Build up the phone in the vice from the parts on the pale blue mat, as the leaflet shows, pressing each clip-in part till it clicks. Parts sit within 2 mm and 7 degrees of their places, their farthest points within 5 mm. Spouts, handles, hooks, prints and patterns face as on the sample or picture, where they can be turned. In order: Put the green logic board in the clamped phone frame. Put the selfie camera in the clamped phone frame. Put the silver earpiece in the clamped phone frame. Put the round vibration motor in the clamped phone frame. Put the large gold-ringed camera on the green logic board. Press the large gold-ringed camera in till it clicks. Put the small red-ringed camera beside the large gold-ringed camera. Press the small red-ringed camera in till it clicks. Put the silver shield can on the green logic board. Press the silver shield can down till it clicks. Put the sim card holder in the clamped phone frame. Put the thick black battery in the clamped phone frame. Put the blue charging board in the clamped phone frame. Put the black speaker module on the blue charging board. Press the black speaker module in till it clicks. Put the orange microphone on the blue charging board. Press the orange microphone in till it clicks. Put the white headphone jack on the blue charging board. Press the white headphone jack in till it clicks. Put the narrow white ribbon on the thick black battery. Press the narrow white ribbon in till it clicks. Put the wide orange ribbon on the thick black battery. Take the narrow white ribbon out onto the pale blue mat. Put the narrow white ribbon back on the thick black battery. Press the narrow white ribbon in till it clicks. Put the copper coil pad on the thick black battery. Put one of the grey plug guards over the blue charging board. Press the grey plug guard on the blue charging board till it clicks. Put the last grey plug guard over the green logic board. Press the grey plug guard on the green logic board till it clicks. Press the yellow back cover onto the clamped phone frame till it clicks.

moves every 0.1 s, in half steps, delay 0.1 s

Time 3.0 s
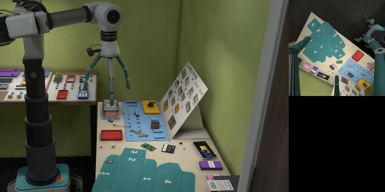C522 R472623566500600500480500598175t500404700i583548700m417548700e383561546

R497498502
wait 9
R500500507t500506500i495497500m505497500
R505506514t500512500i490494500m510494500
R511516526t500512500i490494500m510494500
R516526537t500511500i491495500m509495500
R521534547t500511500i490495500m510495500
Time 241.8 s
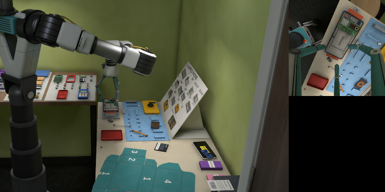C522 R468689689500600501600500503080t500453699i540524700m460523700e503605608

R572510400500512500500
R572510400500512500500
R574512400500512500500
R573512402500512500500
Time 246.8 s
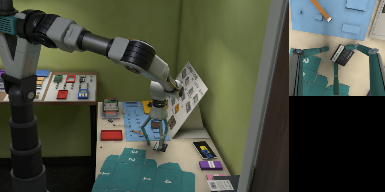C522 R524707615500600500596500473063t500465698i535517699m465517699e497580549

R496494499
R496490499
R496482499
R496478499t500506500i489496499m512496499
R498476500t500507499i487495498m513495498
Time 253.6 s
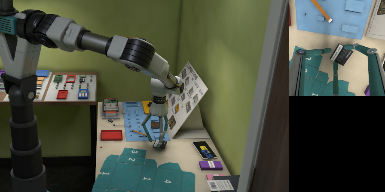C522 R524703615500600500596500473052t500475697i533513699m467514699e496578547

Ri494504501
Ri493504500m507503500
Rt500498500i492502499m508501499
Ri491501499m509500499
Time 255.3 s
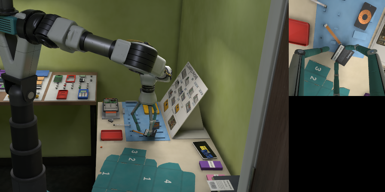C522 R508696636500600500598500481059t500467700i533517700m467517700e500585556

R423482598500488500500i478495495
R423484598500488500500i477496495m522496495
R423484598500488500500i476496495m523496495
R425482598500488500500i475496495m524496495
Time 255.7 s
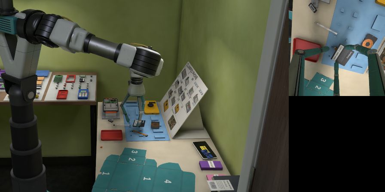C522 R495694653500600500599500489059t500467700i533517700m467517700e504593570

R425482598500488500500i474496494m525496494
R425482598500488500500i473496494m526496494
R423484598500490498500i472496494m527495494
R423484598500490498500i471496493
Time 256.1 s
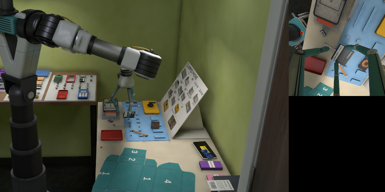C522 R482691671500600500600500496059t500467700i533517700m467517700e505600588

R423484598502488500500i470496493m528495493
R425484598502488500500m529495493
R425484596500488500500i469495493m530495493e484518607
R427486592500490500500i468495492m531495493
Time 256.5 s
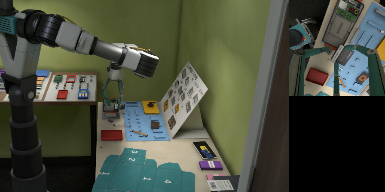C522 R468689689500600500600500503059t500467700i533517700m467517700e503606608

R435496581500490500500i467495492m532495492
R448510565502492500500i466495491
R463522543502494498500i465495491m533494492
R480526523i464495491m534494491
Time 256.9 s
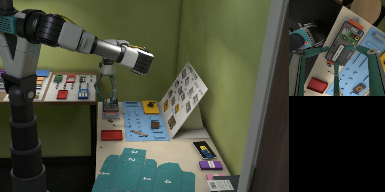C522 R459690702500600500600500508059t500467700i533517700m467517700e499609623

R491520507500498500500i463495490m535494491
Rm536494491
Ri462495490m537494490
R498498500i461495489
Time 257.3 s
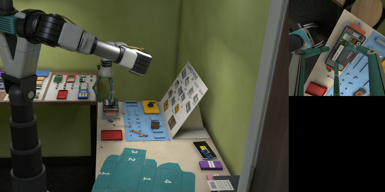C522 R458693703500600500600500509059t500467700i533517700m467517700e498610624

Ri460495489m538493490
Ri459495488m539493489
Ri458494488m540493489
R500498500500500502500m541493489
R502498498499502510500i457494487m542493488
R504498499498502512500i456494487
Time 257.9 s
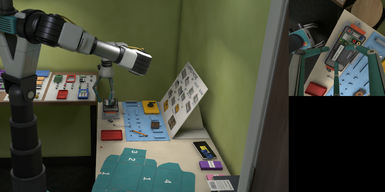C522 R458693703498600500600502509059t500467700i533517700m467517700e498610624

Ri455494487m543493487
Rm544493487
R498496500i454494487
Rm545492487
Ri453494487m546492487
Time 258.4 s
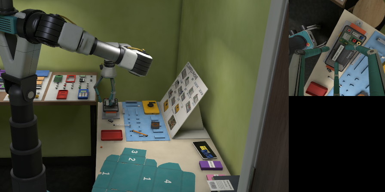C522 R458693703494600499599506508059t500467700i533517700m467517700e498610622

Ri453494486
Ri453494486m546493486
hold
hold
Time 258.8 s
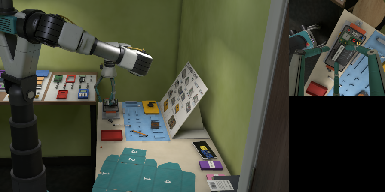C522 R459693703494600499599506508060t500467700i533519700m467517700e498610622

R496498499502498502500i453493486m547494486
R496500499502496502500
R496500497501496504500
R498500498502496502500
R498498500m547494486
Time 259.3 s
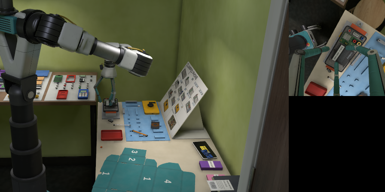C522 R458693703492600500599508510060t500467700i533519700m467518700e498611621

R498498500500498500500
Rm548495486
R496500499
R496502499
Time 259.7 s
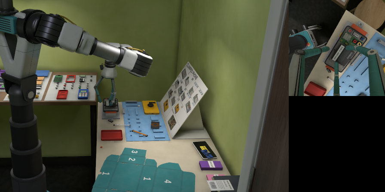C522 R458694703492600500599508512060t500467700i533519700m467518700e498611621

R496506499
R498506500
R498508500
hold
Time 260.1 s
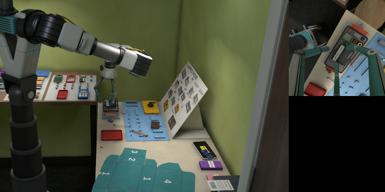C522 R458695703492600500599508512060t500467700i533519700m467519700e498611621

R496504499
hold
hold
hold
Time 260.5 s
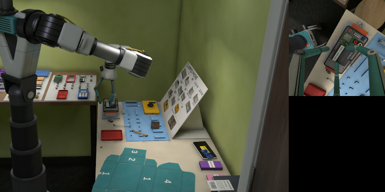C522 R458695703492600500599508512060t500467700i533519700m467519700e498611621

R498498500t500493500i459497488m542498488
Rt500487500i464501490m537502490
Rt500488500i466502490m534503490
Ri467501491m533503491
Ri468499491m531501491
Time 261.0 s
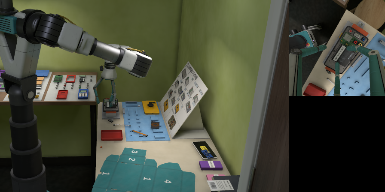C522 R458695703492600500599508512072t500454700i534523700m467523700e498612622

Ri470498492m530501492
Ri471498492m528500492
Ri472498493m527500493
Ri474499494m526499494
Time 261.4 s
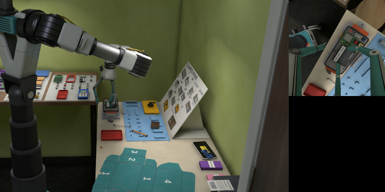C522 R458696703492600500599508512073t500453700i533523699m467524699e498612622

Ri476499494m525499494
Ri477499495m524498495
R500496498i478499495m522498495
R500494498i480499496m521498496
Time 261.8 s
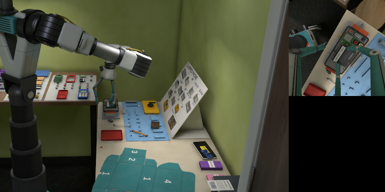C522 R458696703492600500599508512073t500453700i533523699m467524699e498612621

Ri481499496m519498496
Ri482499496m518498496
Ri484499497m517498497
Ri486499497m512498498
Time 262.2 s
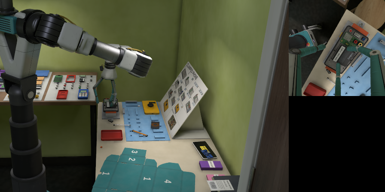C522 R458695702492600500599508512058t500453700i519523696m482523696e498611621

Ri515500503m484500503
Ri521501504m479501504
Ri518501503m483501503
Rm492501501
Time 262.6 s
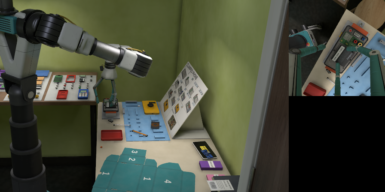C522 R458695702492600500599508512077t500453700i537523699m462523700e498611621

hold
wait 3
R496492499
R496486499
R498474500
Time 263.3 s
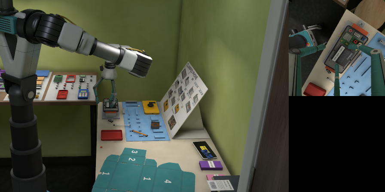C522 R458695702492600500599508512080t500453700i540523699m460524700e498611621

R498466500
R498468500
R498474498
hold
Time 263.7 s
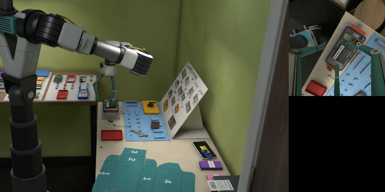C522 R458690702492600500599508512080t500453700i540523699m460524700e499609621

R496492499
hold
hold
R498498500
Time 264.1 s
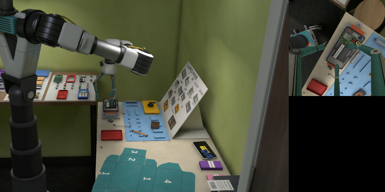C522 R458689702492600500599508512080t500453700i540523699m460524700e499609621

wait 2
R502504498502500498500
R509514497504502499500
R517526496507502497500
R521532495507504495500
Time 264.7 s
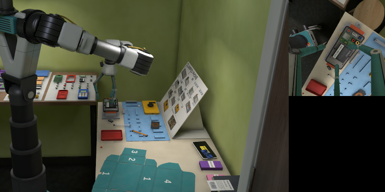C522 R459690702492600502599507511080t500453700i540523699m460524700e500609619

R516532498507504493500
R506524503507502495500
R497514506
R493506505
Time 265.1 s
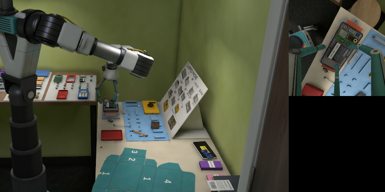C522 R462696703495600506599504510080t500453700i540523699m460524700e499611617

R493500507
R493498507
hold
hold
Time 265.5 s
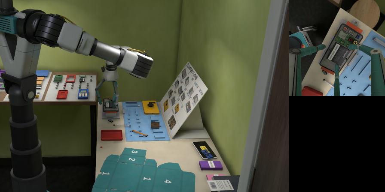C522 R462696704496600506599504510081t500453700i540523699m459524700e499611618

hold
R496492499498500498500
R496486499496498497500
R496476497495496495500
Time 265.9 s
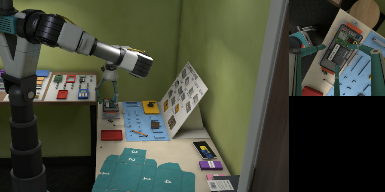C522 R462695704496600505599503510081t500453700i540523699m459524700e499611619

R497468493493492495500
R497468495493492495500
R497476495493494495500
R496486497
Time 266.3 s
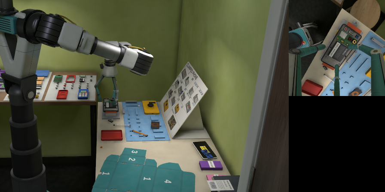C522 R462691703499600501599501514081t500453700i540523699m459524700e499608622

hold
hold
hold
R498498500i501501500
Rt500493501i507504501m494503501
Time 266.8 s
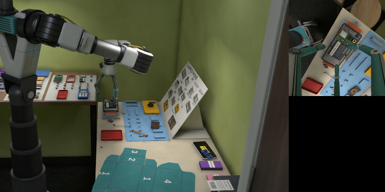C522 R462690703500600500599500515081t500453700i540523699m459524700e499608623

Rt500477503i521512503m480511503
Rt500463502i533519502m467519502
Rt500463498i533519498m467520498
Rt500476497i521512497m479513497
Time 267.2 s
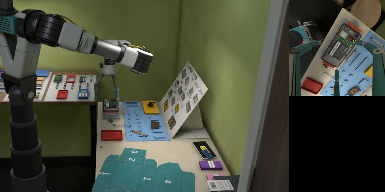C522 R462690703500600500599500515158t500414702i574543702m426543702e499608623

hold
Rm497501499
hold
R498498498t500503500i498499500m502498500
R503498490t500508500i493496500m507496500
R511500481500502500500t500511500i490494500m510494500
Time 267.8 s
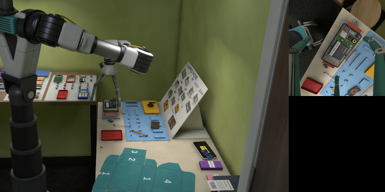C522 R462690703500600500599500515175t500406700i581547700m418547700e499608622

R521500469500516500500t500511500i491494500m509495500
R526500461500530500500t500511500i491495500m509495500
R529500458500542500500t500511500i491495500m509495500
R529502456500544500500t500510500i491495500m509495500
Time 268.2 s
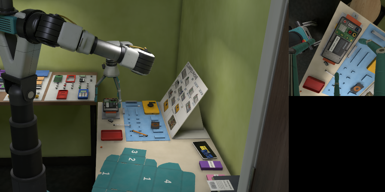C522 R466690697500600500600500503144t500422700i568539700m432539700e501607615

R531502456500546500500t500510500i491495500m509495500
R531500456500546500500t500510500i491495500m509495500
R531500456500546500500t500510500i491495500m509495500
R529500456500546500500t500511500i490494500m510495500
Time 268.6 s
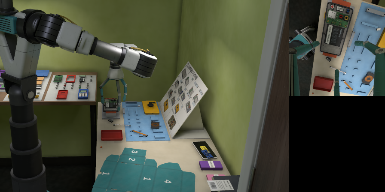C522 R472691689500600500597500474117t500436700i556533700m443533700e503607605

R529500456500546500500t500511500i490494500m510494500
R529502456500546500500t500511500i490494500m510494500
R529502456500546500500t500511500i490494500m510494500
R531500458500546500500t500512492i490494494m510494495
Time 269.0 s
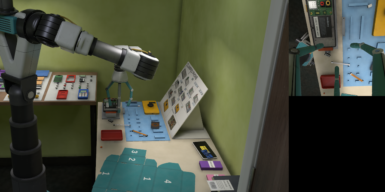C522 R478692681500600501585501448088t500450700i544525700m456525700e504605596

R531500456498546500500t500512482i490494484m510494485
R531502456498544500500t500512471i490494473m510494474
R531502456500544498500t500511477i490495475m510494474
R531502456500546498500t500510487i491495485m509495484
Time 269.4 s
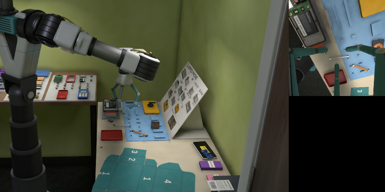C522 R484692673500600500567500426051t500468674i528516677m472516678e504603587

R529500456500546500500t500502498i498499499m502499499
R529500456500546500500t500514493i486492492m514492492
R529500456500546500500t500503498i496497497m505497497
R531500456500546500500t500499501i501500499m500500499
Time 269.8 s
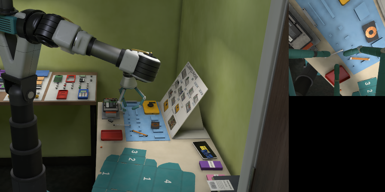C522 R490693666500600501543501410024t500481664i516509665m484509665e504600579

R531500456500546500500i506503504
R531502458500546500500t500498502i503502502
R531500458500544500500
R529500456500544500500
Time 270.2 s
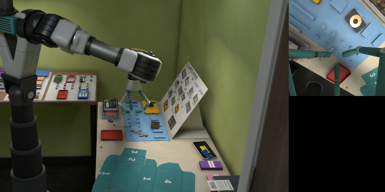C522 R496694658500600501515501401033t500476667i520511667m480511667e503597571

R529500456500546500500
R529502456500546500500
R531502456500546500500
R531500456500546500500
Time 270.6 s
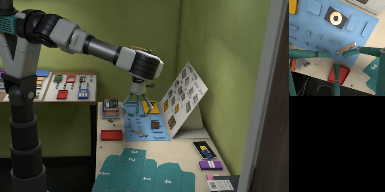C522 R501694650500600501487501401034t500476667i520512667m480511667e502593564

R529500456500546500500
R529500456498546500500
R529500458500544500500
R531500456500544500500
